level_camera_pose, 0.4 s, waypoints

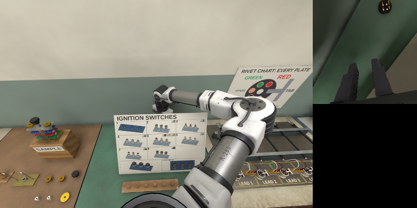R 41 587 508, 7 99 8, 74 1 -67, 23. Base. Camera 677, 0 66 75, 100 0 0
R510647377507599508574501433023 B500500500

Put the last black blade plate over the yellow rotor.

R534649382508599507566500425023
